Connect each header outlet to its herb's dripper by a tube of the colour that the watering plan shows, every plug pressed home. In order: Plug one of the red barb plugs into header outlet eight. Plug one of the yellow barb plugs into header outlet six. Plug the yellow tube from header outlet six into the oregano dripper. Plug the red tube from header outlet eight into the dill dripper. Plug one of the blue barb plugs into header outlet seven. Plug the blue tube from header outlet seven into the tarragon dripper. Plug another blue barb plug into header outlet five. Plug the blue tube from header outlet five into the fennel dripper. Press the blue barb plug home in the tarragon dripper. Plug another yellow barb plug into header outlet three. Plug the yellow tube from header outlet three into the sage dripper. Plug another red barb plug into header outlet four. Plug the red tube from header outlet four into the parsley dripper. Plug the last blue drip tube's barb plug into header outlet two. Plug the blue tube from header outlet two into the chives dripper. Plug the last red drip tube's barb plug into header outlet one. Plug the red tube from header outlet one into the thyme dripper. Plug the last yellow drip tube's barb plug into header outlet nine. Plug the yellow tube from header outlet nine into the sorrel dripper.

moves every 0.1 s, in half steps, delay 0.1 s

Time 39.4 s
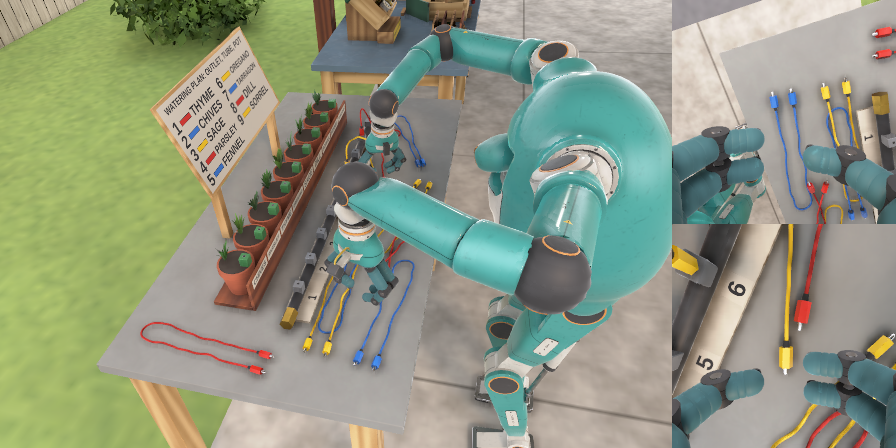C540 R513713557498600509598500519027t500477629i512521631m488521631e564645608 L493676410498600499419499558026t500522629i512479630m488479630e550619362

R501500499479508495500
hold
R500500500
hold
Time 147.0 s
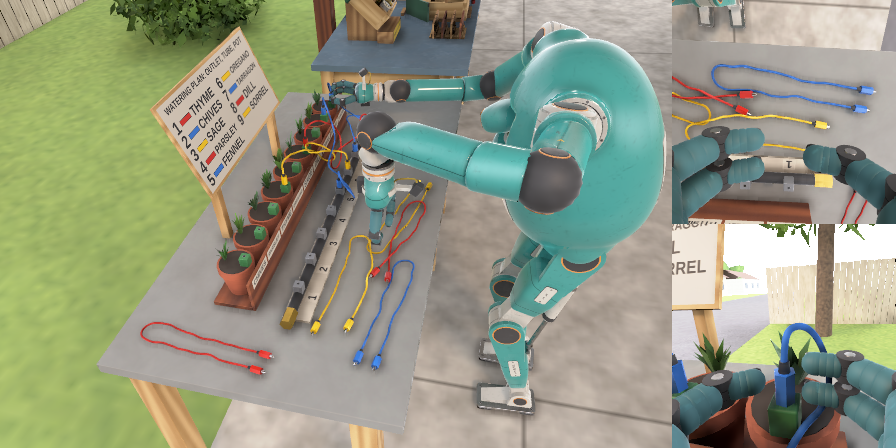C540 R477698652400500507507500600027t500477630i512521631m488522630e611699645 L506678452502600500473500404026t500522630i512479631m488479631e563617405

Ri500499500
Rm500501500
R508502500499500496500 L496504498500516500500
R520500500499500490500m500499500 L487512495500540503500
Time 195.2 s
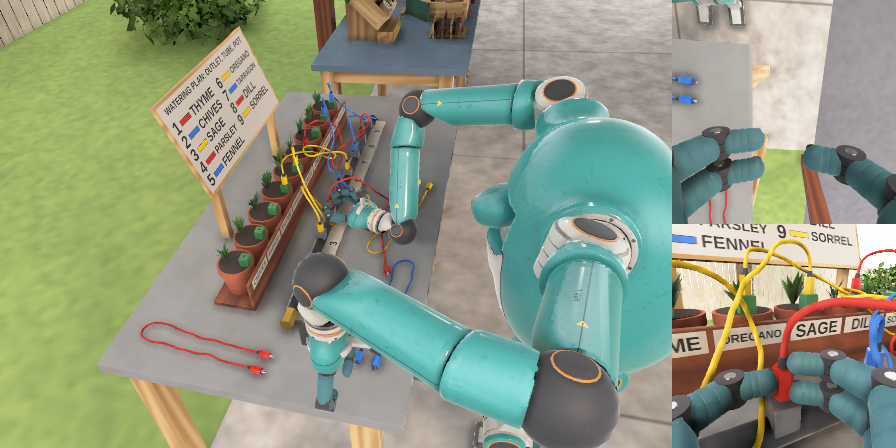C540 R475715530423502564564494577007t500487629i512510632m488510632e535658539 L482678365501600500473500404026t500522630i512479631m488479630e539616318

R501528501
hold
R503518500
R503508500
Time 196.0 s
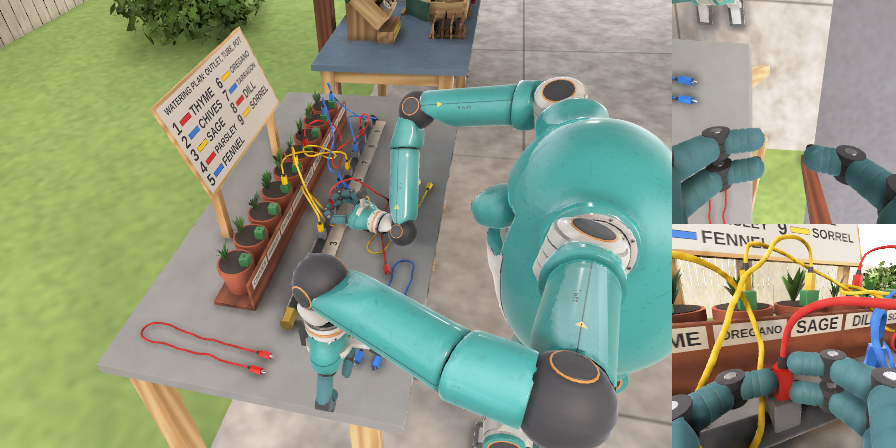C540 R475715530423503564563493577006t500487629i512510632m488510632e535657539 L482678365501600500473500404026t500522630i512479631m488479630e539616318

R500500500
hold
hold
hold
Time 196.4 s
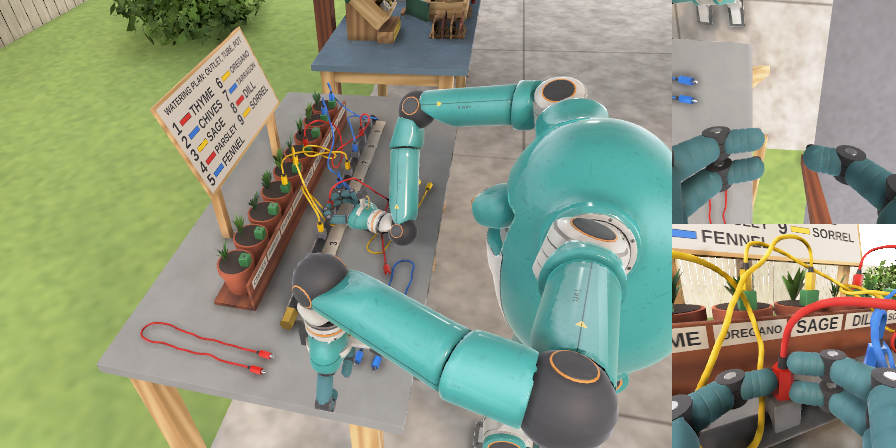C540 R475715530423503564563493577006t500487629i512510632m488510632e535657539 L482678365501600500473500404026t500522630i512479631m488479630e539616318

Rt500518487m500481488
Rt500514491i500487491m500486491
Rt500503496i500498495m500498495
Rt500493500i500509498m500509498
Rt500491502i500511499m500511499
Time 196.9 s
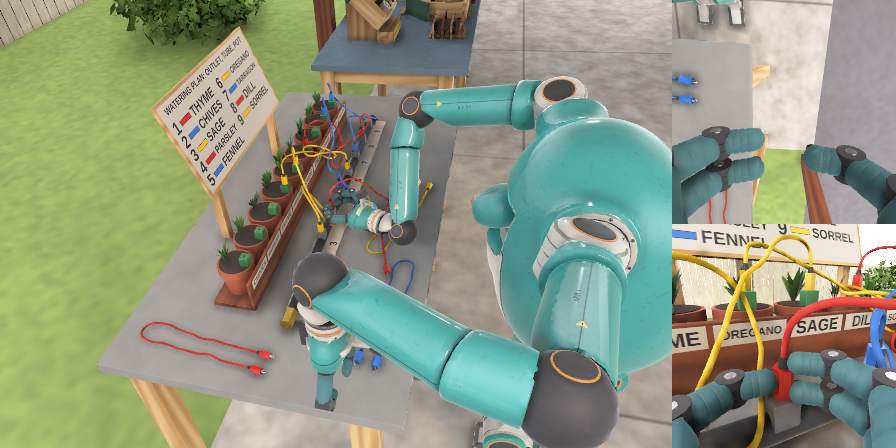C540 R475715530423503564563493577009t500486628i512512630m488512630e535657539 L482678365501600500473500404026t500522630i512479631m488479630e539616318

Rt500490503i500511500m500511500
Rt500495500i500505500m500508500
R500502500t500499499m500502500
hold
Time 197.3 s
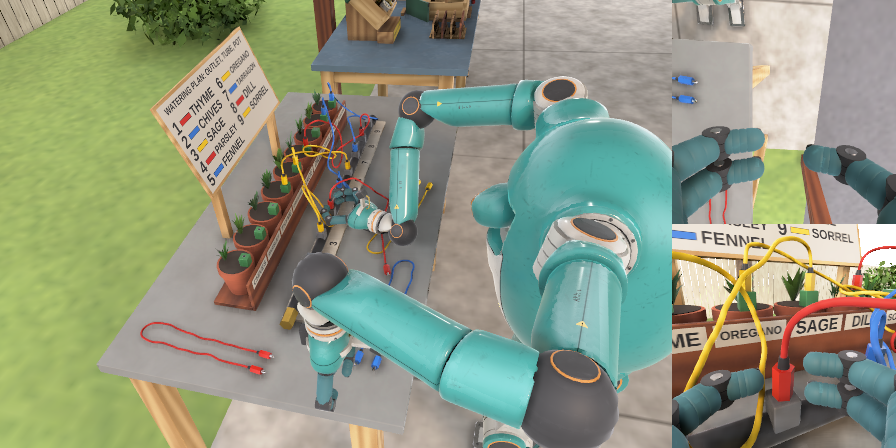C540 R475715530423503564563493577027t500477629i512521630m488523630e535657539 L482678365501600500473500404026t500522630i512479631m488479630e539616318

R507500493497500497500m500498500
R519498485492500491500
R530494477485502481500
R539490468475502471500
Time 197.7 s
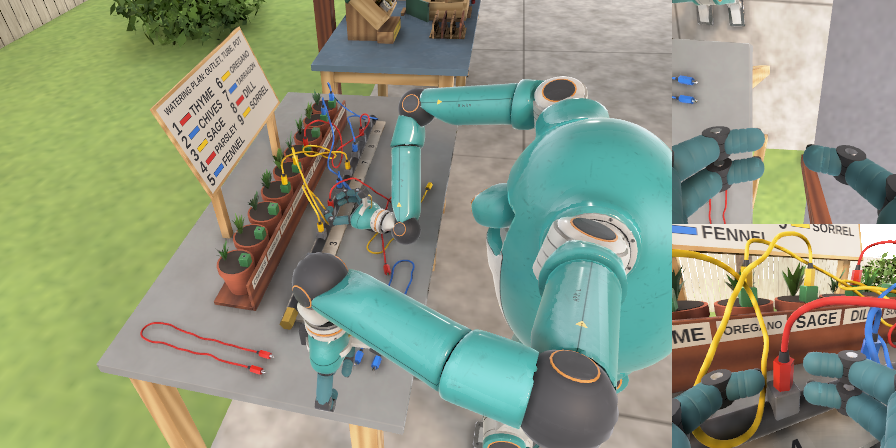C540 R479715527424512563563494577026t500478629i512521630m488521630e535655541 L482678365501600500473500404026t500522630i512479631m488479630e539616318

R545490457467504462500
R546490450463510458500
R542492440466522461500e492474491
R538494433470534465500e473472457
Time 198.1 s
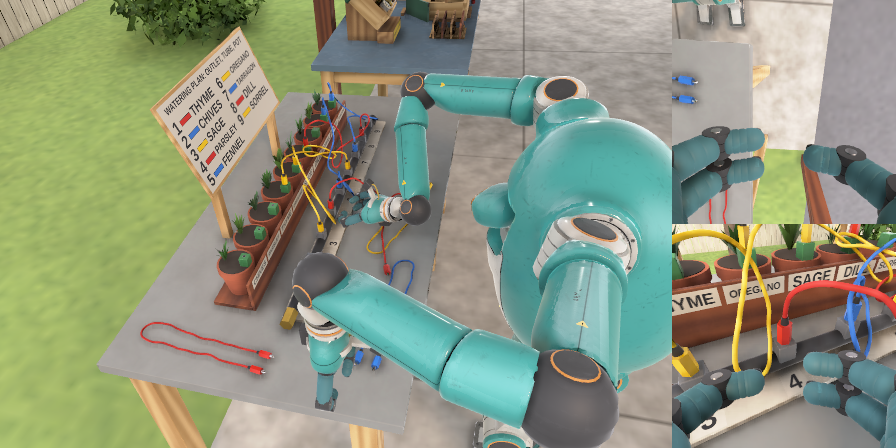C540 R489714516438549561568494573026t500478629i512521630m488521630e536647544 L482678365501600500473500404026t500522630i512479631m488479630e539616318

R537496426470542471500e463464435
R536496422468546478500e465460431
R536496422461546482500e476456449
R536496424451546483500e491462476
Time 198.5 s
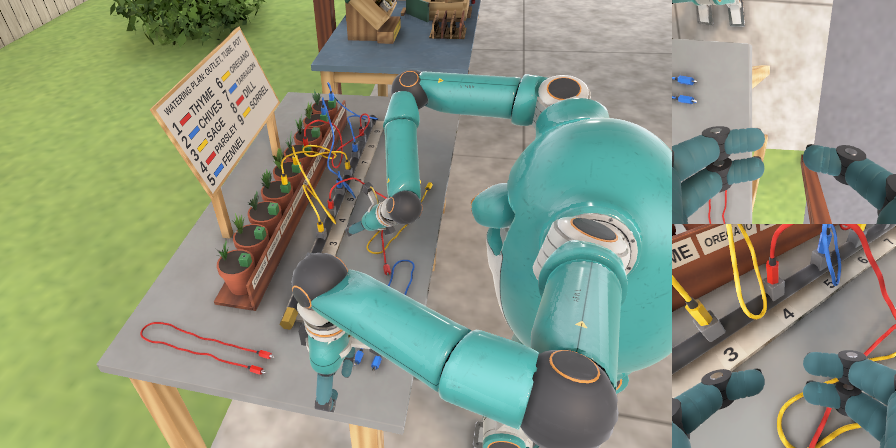C540 R498713500468573561587496550026t500478629i512521630m488521630e529639531 L482678365501600500473500404026t500522630i512479631m488479630e539616318

R533496433444542485500e508484514
R530498441440538486500e519508546
R528500448435536487500e528532564
R527502453435534487500e536546573
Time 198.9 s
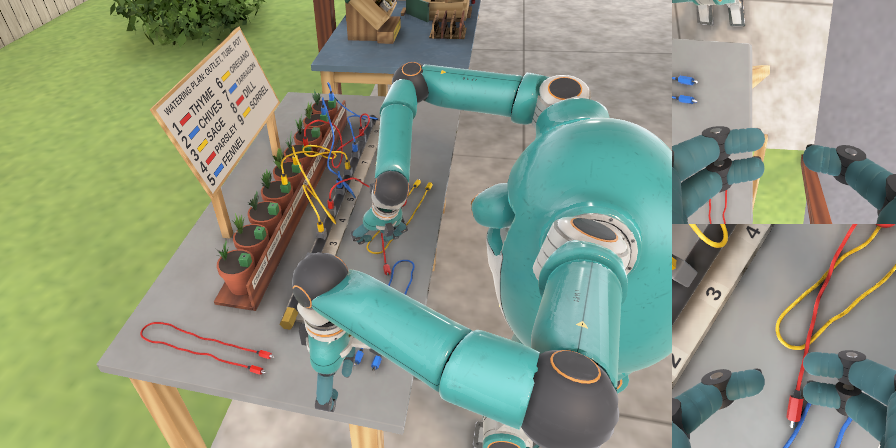C540 R506713485491595528597502522026t500478629i512521630m488521630e532639538 L482678365501600500473500404026t500522630i512479631m488479630e539616318

R519498465448526489500
R512500478463518491500
R506500489480510494500
R502502496493504498500
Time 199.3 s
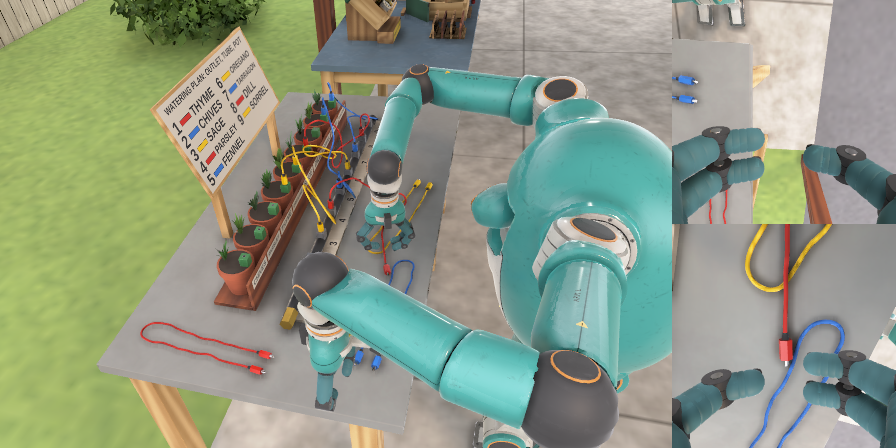C540 R509713479500600501600500507026t500478629i512521630m488521630e538645547 L482678365501600500473500404026t500522630i512479631m488479630e539616318

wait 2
R501500501
hold
R500508500
R500528500
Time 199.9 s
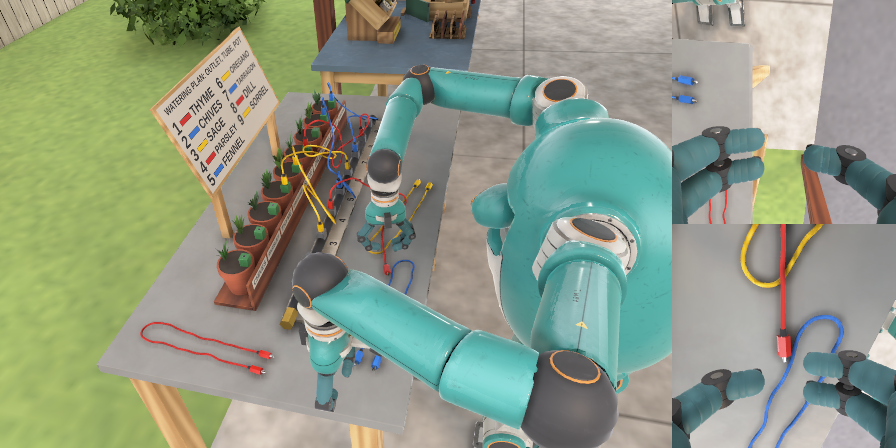C540 R509713478500600500600500507026t500478629i512521630m488521630e538645547 L482678365501600500473500404026t500522630i512479631m488479630e539616318

R501550501
R501562501500498500500
R501562501
R501552501
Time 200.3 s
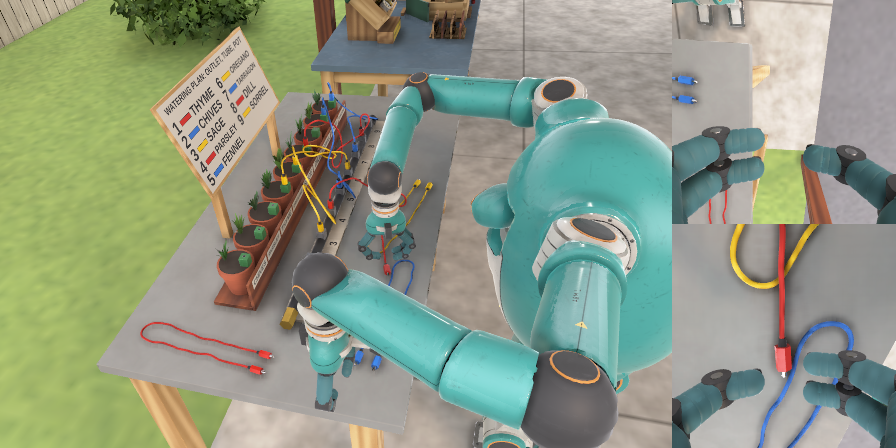C540 R509724479500600500600500508026t500478629i512521630m488521630e538653546 L482678365501600500473500404026t500522630i512479631m488479630e539616318

R500536500
R500522500
R500512500
hold
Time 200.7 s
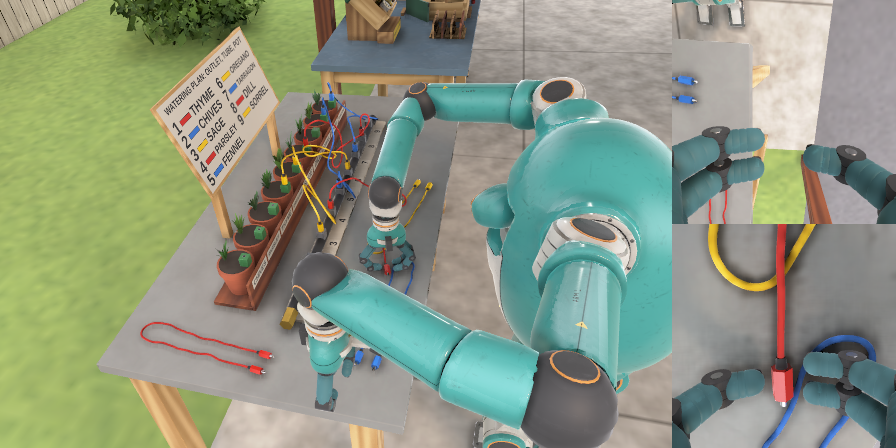C540 R509731479500600500600500508026t500478629i512521630m488521630e538656546 L482678365501600500473500404026t500522630i512479631m488479630e539616318

hold
Rt500502500i500498501m500498500
Rt500504500i500496501m500496500
Rt500504500m500496500
R497502500t500504500i500496500m500496500
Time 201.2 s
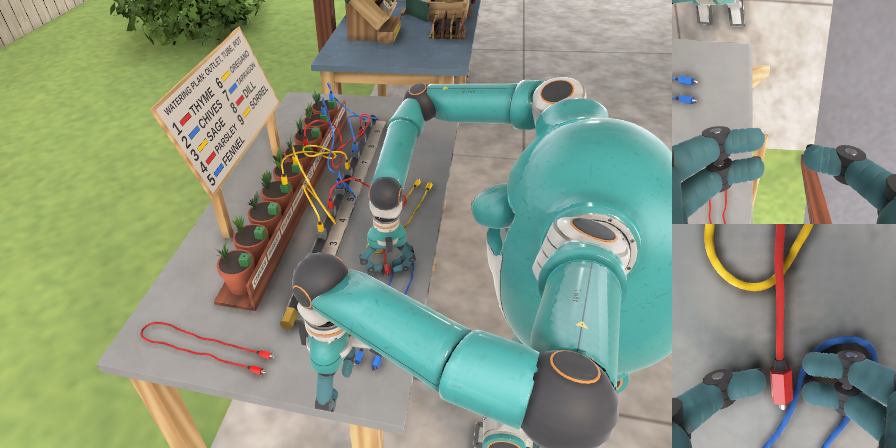C540 R510732479500600500600500508022t500480629i512520630m488519630e538656546 L482678365501600500473500404026t500522630i512479631m488479630e539616318

Rt500503500i500496500m500496500
Rt500503500i500496500m500496500
Rt500503500i500496501m500496500
Rt500503500i500496501m500496500
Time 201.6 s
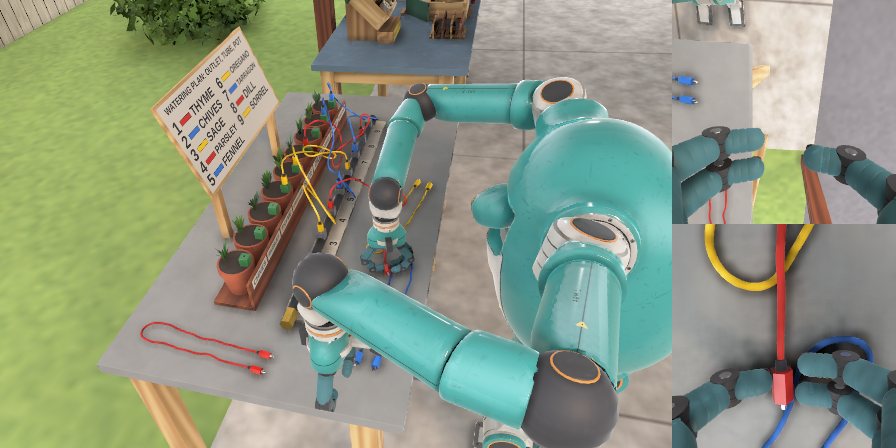C540 R510732479500600500600500508014t500484629i512516630m488514630e538656546 L482678365501600500473500404026t500522630i512479631m488479630e539616318

Rt500498500i500496501m500495500
Ri500496501m500501500
Ri500495501m500501500
Rt500502499i500499500m500499499
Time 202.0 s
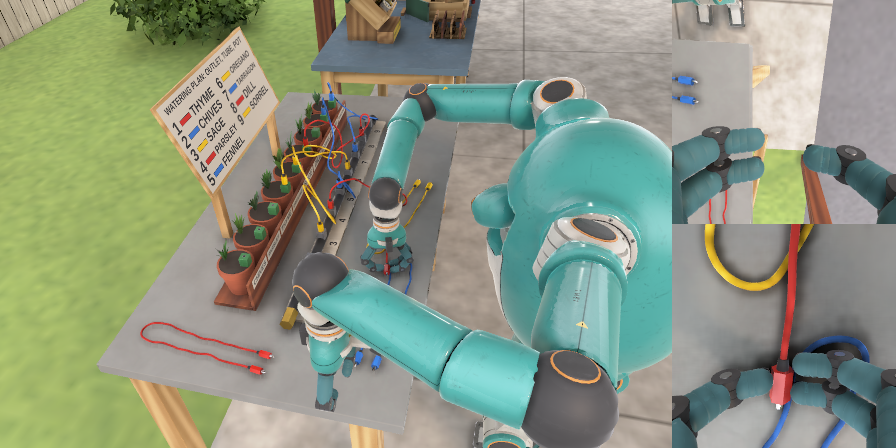C540 R510732479500600500600500508013t500483630i512514630m488512631e538656546 L482678365501600500473500404026t500522630i512479631m488479630e539616318

Rt500510495i500494497m500492496
Rt500516491i500489494m500487493
Rt500517489i500487492m500485492
Rt500516489i500487493m500485492
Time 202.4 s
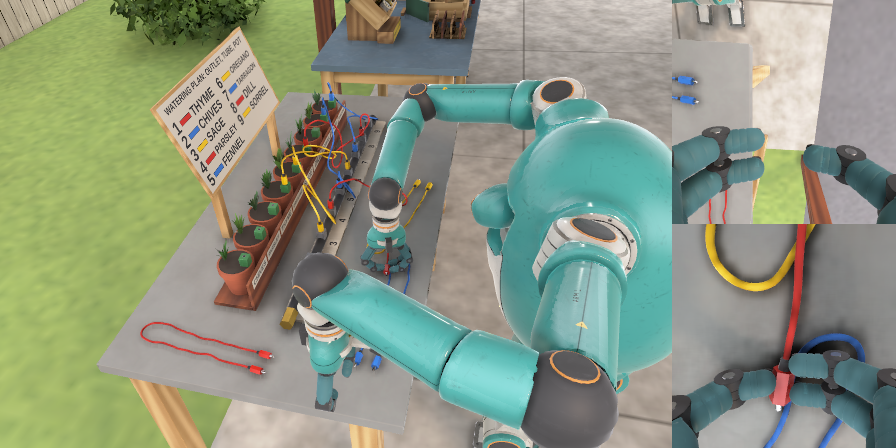C540 R509732479500600500600500508007t500487628i512511629m488511629e538656546 L482678365501600500473500404026t500522630i512479631m488479630e539616318

Rt500517489m500485492
Rm500485492
Ri500487493m500484492
R500500500t500517488
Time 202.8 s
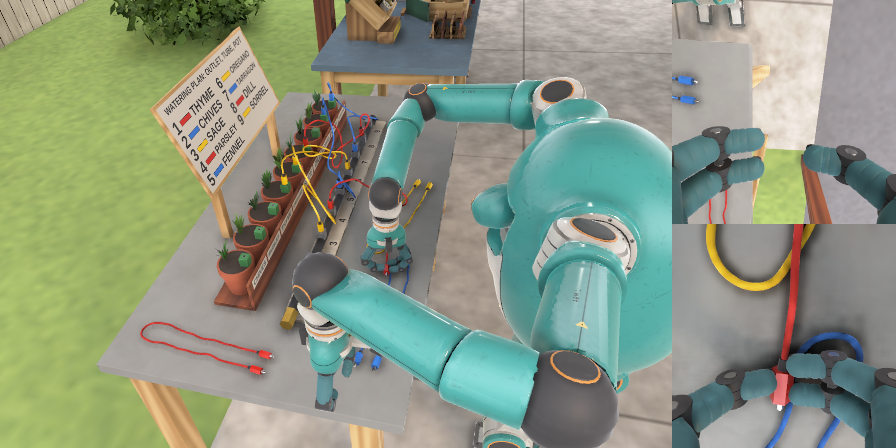C540 R509732479500600500600500508006t500487629i512510629m488510630e538656546 L482678365501600500473500404026t500522630i512479631m488479630e539616318

R499486501500496500500
R496468501503492503500
R489446500510482507500
R483430502518468513500
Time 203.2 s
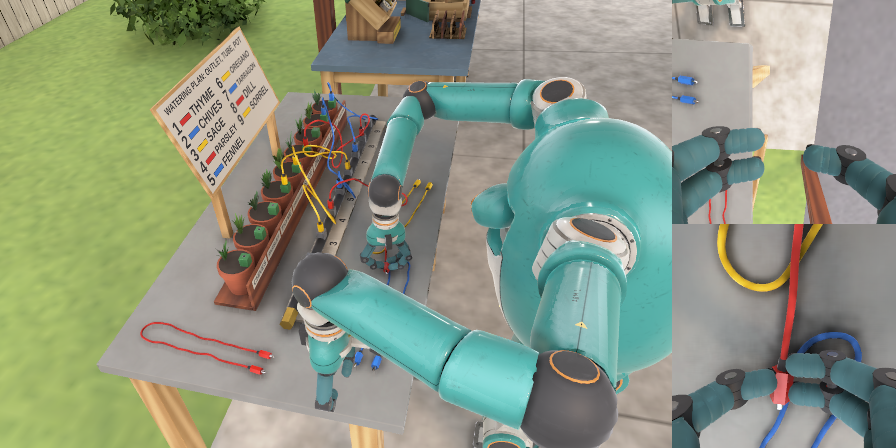C540 R509727479498600502599502512006t500487629i512510630m488510630e537652545 L482678365501600500473500404026t500522630i512479631m488479630e539616318

R474420502526452519500
R467416503535438522500
R459416503543432522500
R453416506546434522500
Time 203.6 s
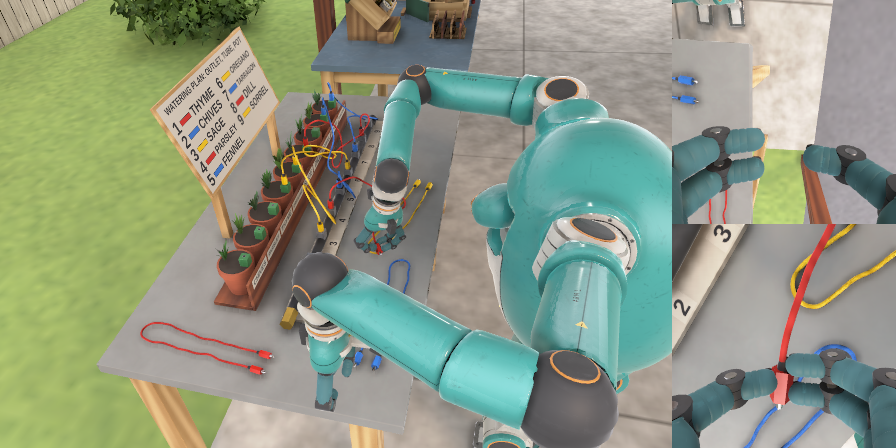C540 R502709480479596519586508551006t500487629i512510630m488510630e533636539 L482678365501600500473500404026t500522630i512479631m488479630e539616318

R442426509548436524500e490426460
R429438512549438525500
R413452516547444529500
R400466520543450536500
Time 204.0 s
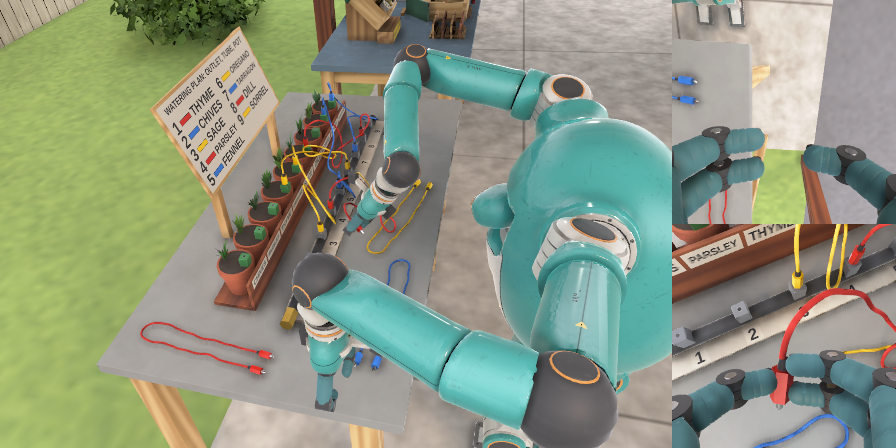C540 R487694483449579535552496585006t500487629i512510630m488510630e531623532 L482678365501600500473500404026t500522630i512479631m488479630e539616318

R392476523534456542500
R388478524524460549500
R386480526513466554500
R389486526506470558500
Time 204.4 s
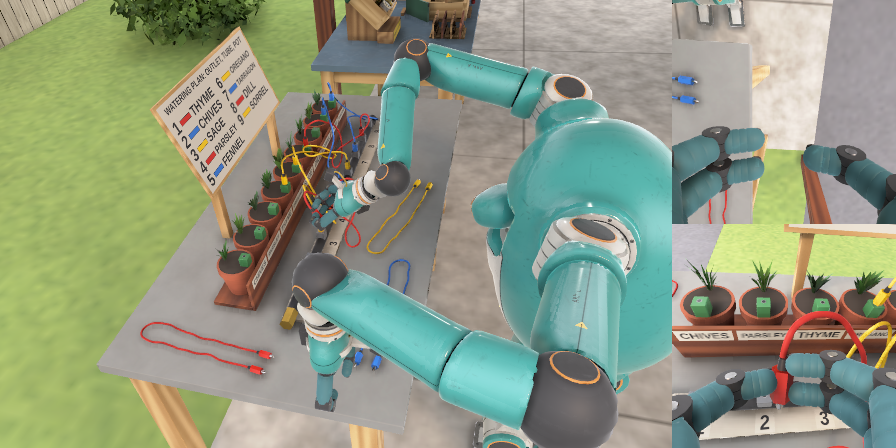C540 R463687487418549529526487596006t500487629i512509630m488510630e532624534 L482678365501600500473500404026t500522630i512479631m488479630e539616318

R396498524499474557500
R406512520493476551500
R425528514492480541500t500518488i500486492m500483491
R443542510492486530500
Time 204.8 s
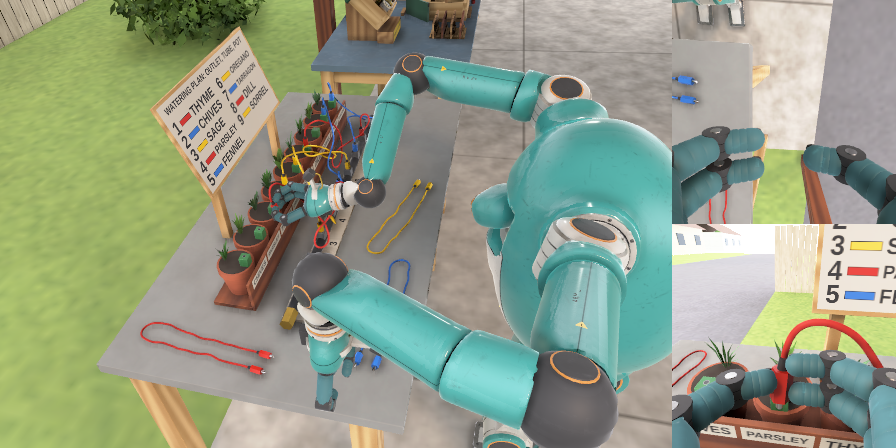C540 R440686491402513512512495599006t500487629i512509630m488510630e531638536 L482678365501600500473500404026t500522630i512479631m488479630e539616318

R462540506494492520500
R479530504496496510500t500519486m500483490
R493518501
R499508501499498501500
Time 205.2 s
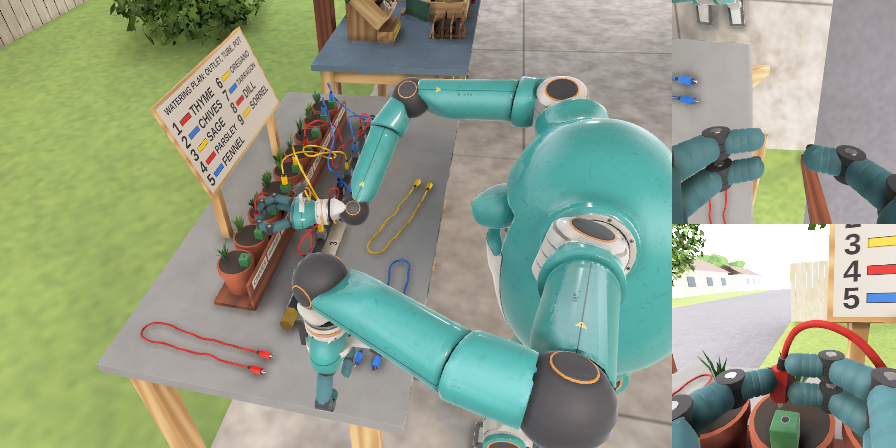C540 R433692492400501507507500600005t500487630i512509630m488510631e530647534 L482678365501600500473500404026t500522630i512479631m488479630e539616318

hold
hold
R499504501506500500500
R499508501511500500500
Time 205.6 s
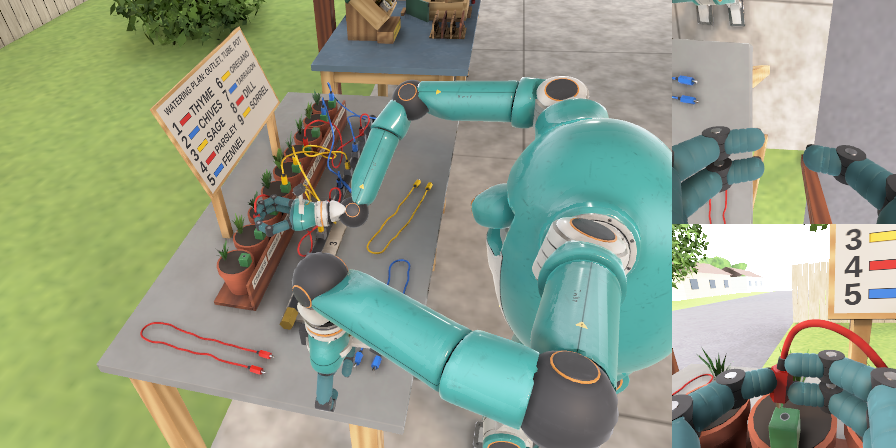C540 R433693492400500506506500600006t500487630i512509630m488510631e530648534 L482678365501600500473500404026t500522630i512479631m488479630e539616318

R499508501514500500500
R499506501513500502500
R500508500507500502500
R501516501503500500500
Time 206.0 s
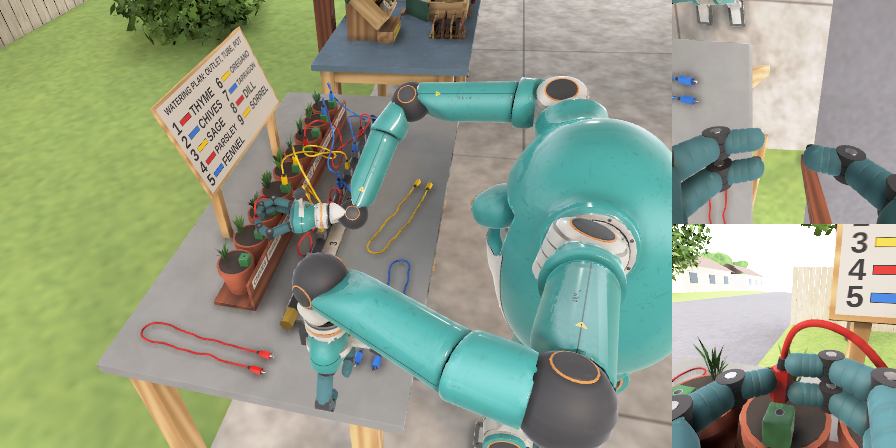C540 R433694492400499506506490599006t500487630i512509630m488510631e530649533 L482678365501600500473500404026t500522630i512479631m488479630e539616318

R501520501
R500524500
R500530500
R501534501
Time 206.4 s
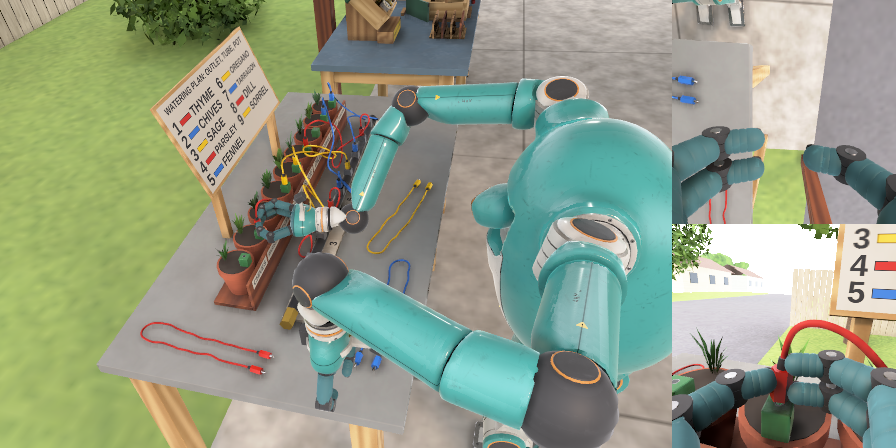C540 R432697492400498506506490599006t500487630i512509631m488510631e530652531 L482678365501600500473500404026t500522630i512479631m488479630e539616318

R501532501
R501528501
R501518501
R501508501
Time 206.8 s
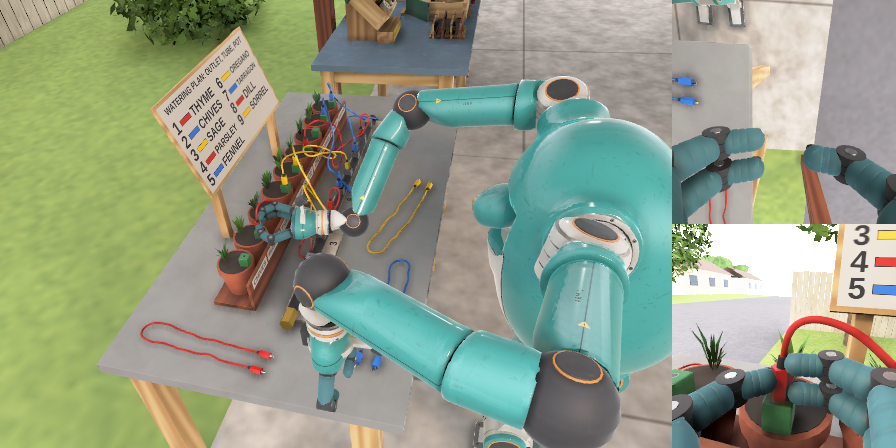C540 R433698492400497506506490599006t500486630i512509630m488510631e530652531 L482678365501600500473500404026t500522630i512479631m488479630e539616318

R501506501
hold
hold
hold
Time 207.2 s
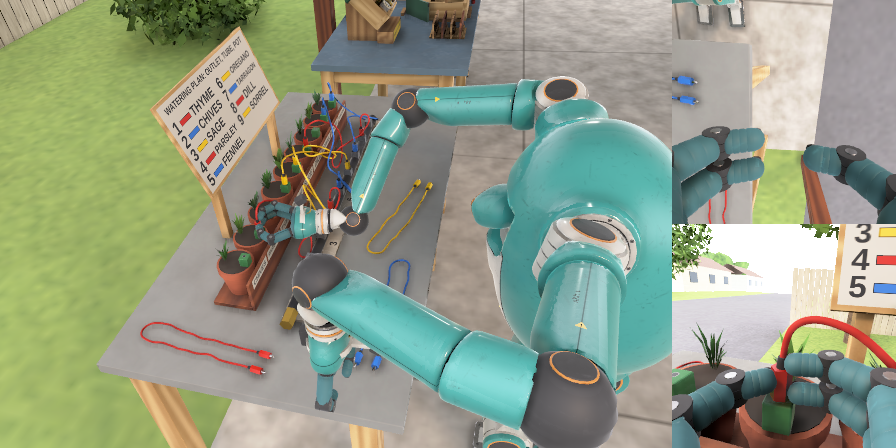C540 R433698492400499506506490599005t500486630i512509630m488510631e530652532 L482678365501600500473500404026t500522630i512479631m488479630e539616318

R500500500500500500500
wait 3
Rt500520486i500486491m500482490
Rt500516489i500490493m500487492
Rt500504496i500501497m500499497
Rt500494499i500510500m500509500
Rt500491500i500512500m500511500
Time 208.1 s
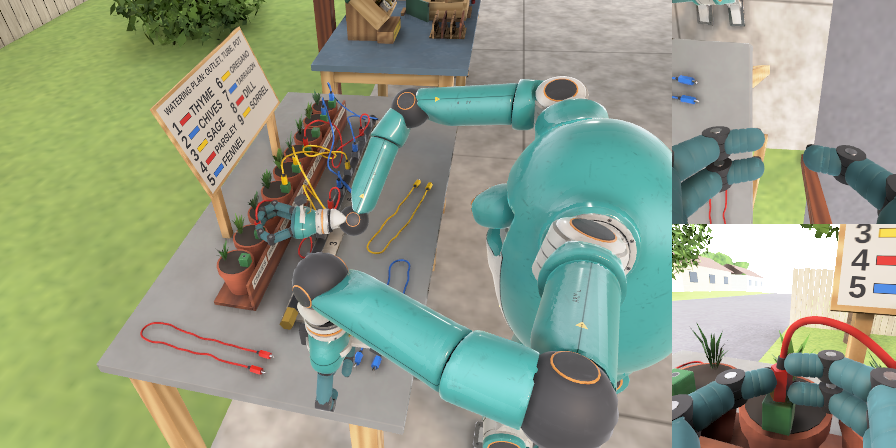C540 R433698492400498506506489599007t500486630i512510630m488511630e530651532 L482678365501600500473500404026t500522630i512479631m488479630e539616318

Rt500490501i500512502m500512501
Rt500495500i500508501m500506500
Ri500506500m500502500
Ri500504500
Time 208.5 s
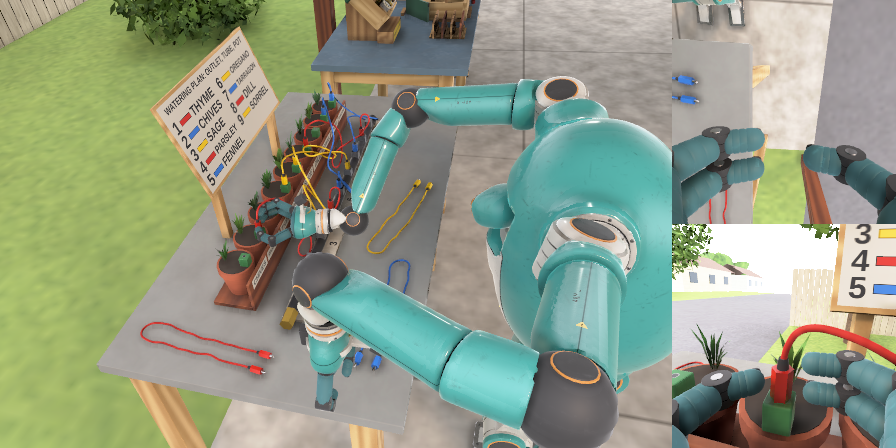C540 R433698492400498506506490599027t500477630i512522631m488522630e530651532 L482678365501600500473500404026t500522630i512479631m488479630e539616318

Rt500501500i500502500
L500500500500502500500
R511502500500500494500i500500501 L501506507500520500500
R524500499499500487500i500499500 L502512517499546499500
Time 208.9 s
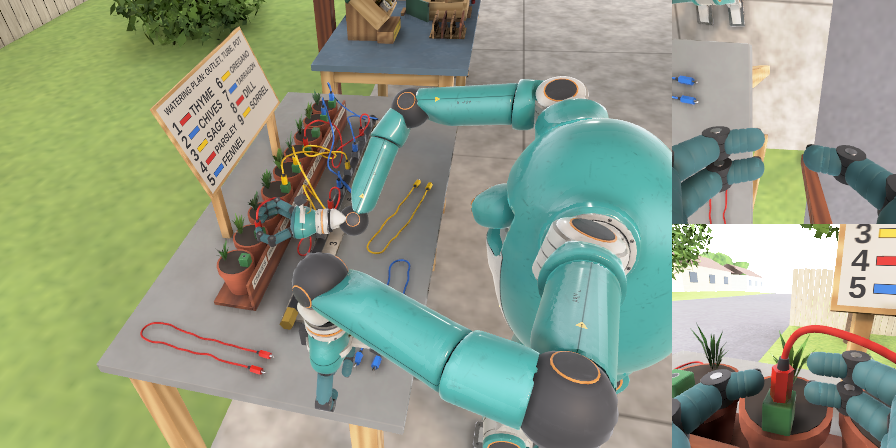C540 R433698492400499506506489599028t500478629i512524631m488522630e530651532 L482678365501600500471500404026t500522630i512479631m488479630e539616318

R540494501496500473500 L505520528500572497500
R552492500494502459500i500498500 L505524534500588497500
R558488500484504452500i500498500 L505526537500596497500
R559490501473508448500 L505526537500598497500
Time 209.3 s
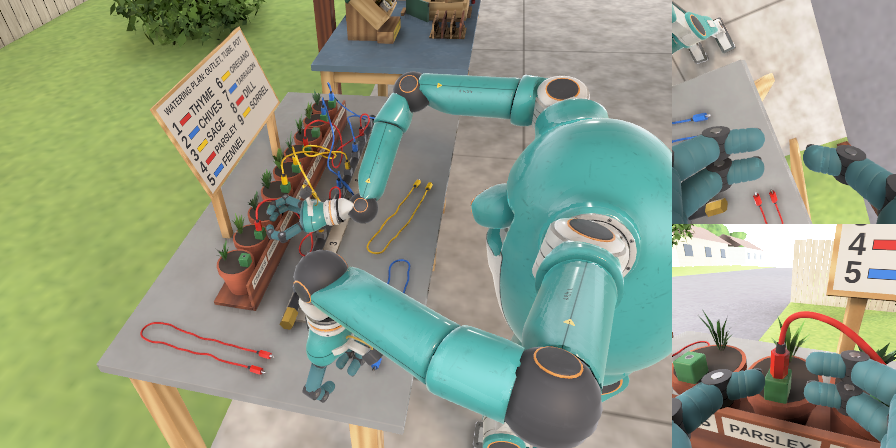C540 R442697492403522506505492600027t500478629i512523631m488521630e533637540 L483683371503600499424501435026t500522630i512479631m488479630e534616321

R551490507453516459500 L505526537502598496500
R541492514436528473500 L505524537503598497500e474500519
R535494522425538483500 L505524537504598496500e474498519
R531492526420546491500 L505524537504598496500e473498521
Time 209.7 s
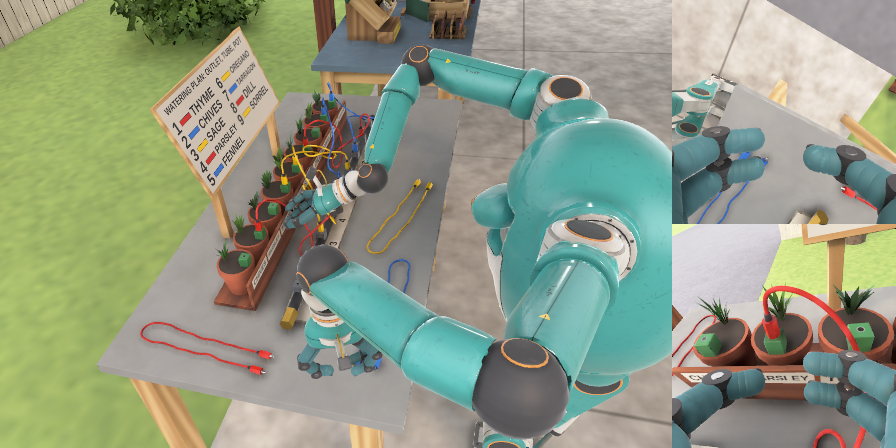C540 R453696494413549505521528594026t500478629i512521631m488521630e540633549 L484688379505600498400505503026t500522630i512479631m488479630e528617325

R528492526420550494500 L506526536504598496500e471504519
R526492525421552495500 L505526534504598496500
R529494525422554494500 L505526534504596496500
R529492525422556494500 L503524535504596496500
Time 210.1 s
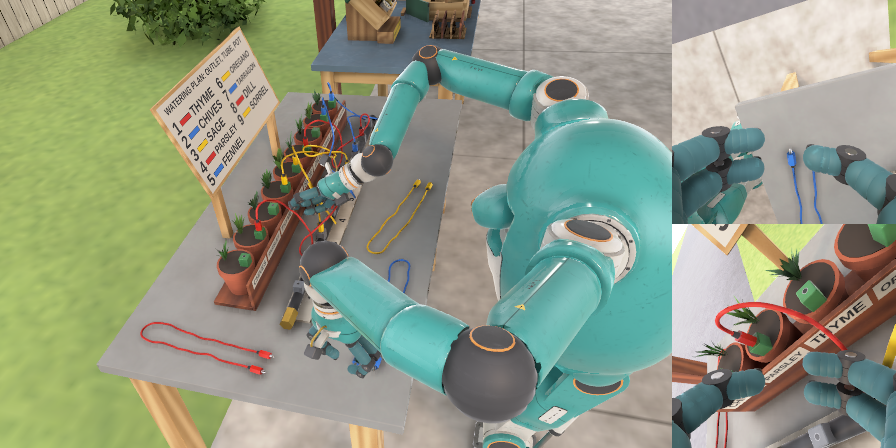C540 R460694500418557505552571548026t500478629i512521631m488521630e547639559 L485694387507600497429507570026t500522630i512479631m488479630e521618329

R528494526422556494500 L505526537506598494500
R528494526424558495500 L505526537507598496500e473510523
R529492528425560494500 L505524537509598495500e474506525
R530492529428562494500 L505524534507598493500e473508526
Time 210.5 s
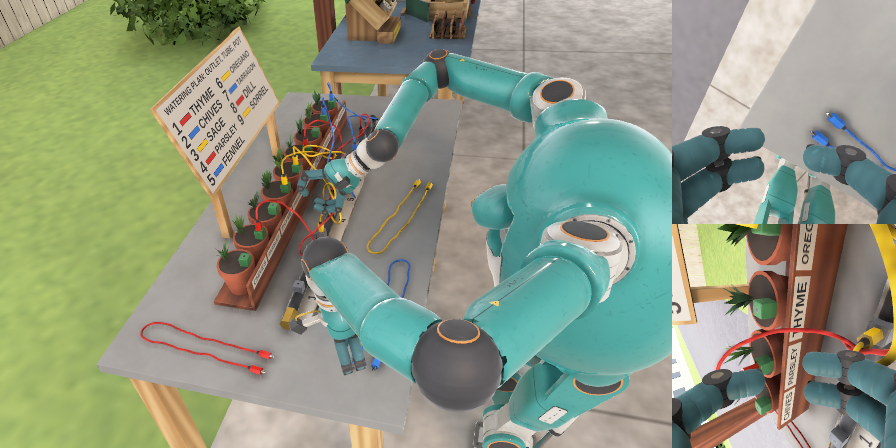C540 R466693506423563504561576477026t500478629i512521631m488521630e554645565 L486699395509600497494504600026t500522630i512479631m488479630e515620335

R533494529428564494500 L505526534507598493500e471514528
R533492529429566493500 L506526536509596495500e474518525
R530488529431566491500 L505524537510596496500e475516526
R530492529431568491500 L505526537510598493500e474518531
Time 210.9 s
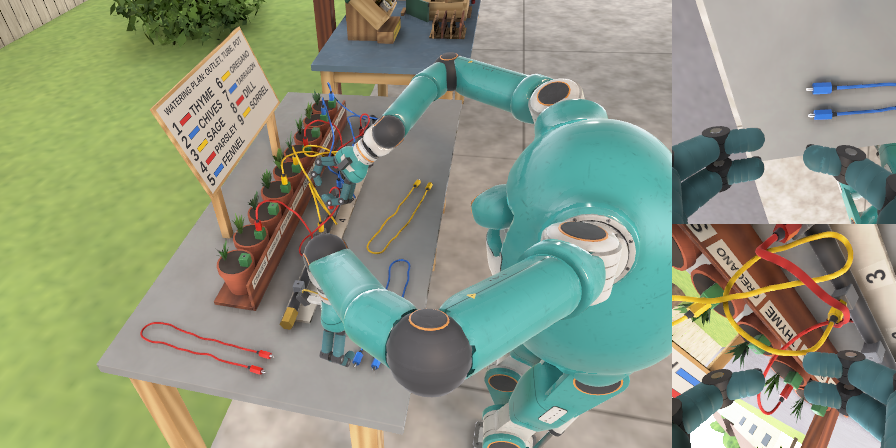C540 R474691512429570504538544418026t500478629i512521631m488521630e562649570 L487705402511599496562496578026t500522630i512479631m488479630e509624341

R535494531434570491500 L506526536510598493500e475520529
R536488532437570491500 L503524535511596495500e478518529
R539492535438572490500 L506528536510596493500
R540488536439574489500e536496518 L506524536510594493500
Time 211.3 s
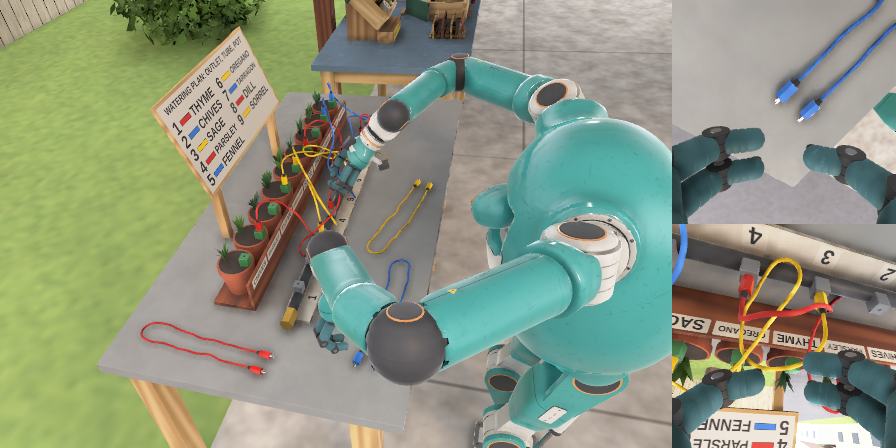C540 R481689519436577504489496401026t500478629i512521631m488521630e569651574 L488710410513599495598488516026t500522630i512479631m488479630e503628348

R542490538442574489500e536492518 L505520528510576493500
R543488539444576487500 L501512518507552496500
R547488541447578485500 L500506508504528499500
R551486545451578483500
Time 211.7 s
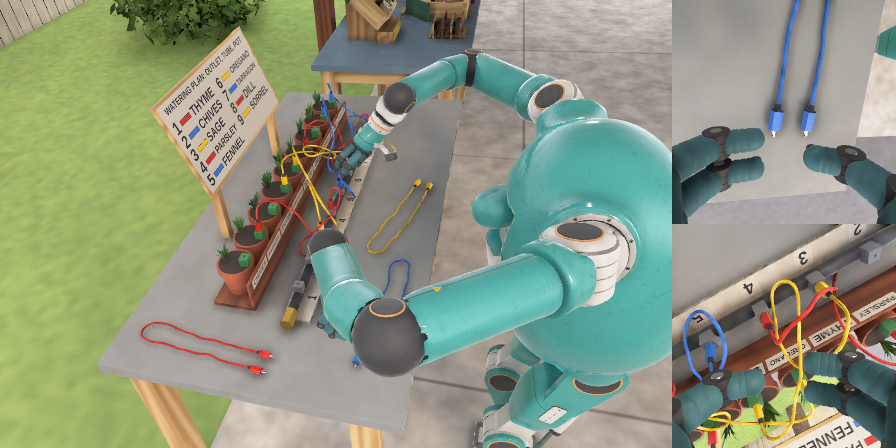C540 R491687527445584503437461433026t500478629i512521631m488521630e578649578 L489714416515599494593484466026t500522630i512479631m488479630e501631352

R557486551454580481500 L501502501500502500500
R562484557458580479500
R568484562464578477500
R572482567469574474500
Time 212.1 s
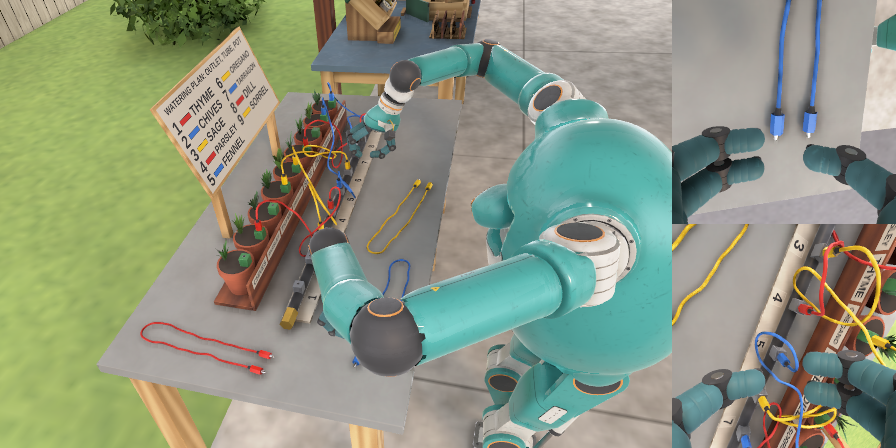C540 R505684539460591502409460495026t500478629i512521631m488521630e590643581 L489714416514599494592484464026t500522630i512479631m488479630e500631352

R579480571475566471500
R584478577481556468500
R589478581488546467500
R587478577492534469500
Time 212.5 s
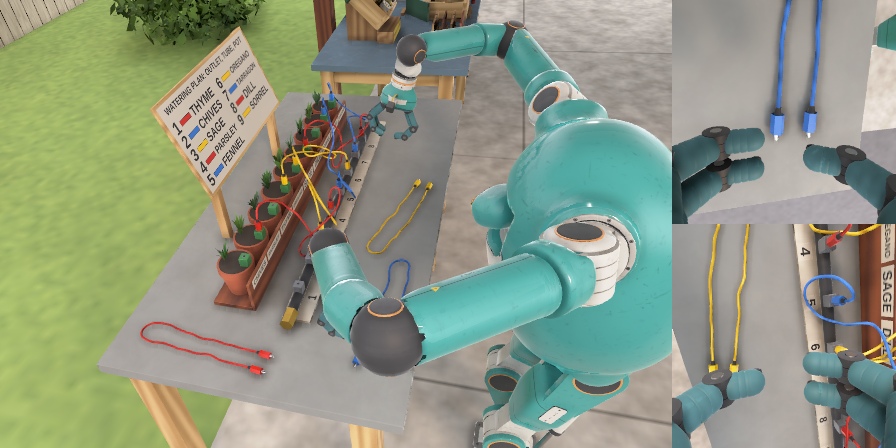C540 R523679555481598500412483544026t500478629i512521631m488521630e605632581 L489714416514599494592484464026t500522630i512479631m488479630e500631352

R571482562496524473500
R547488544498514480500
R525496523500506489500 L499500499
R510498507
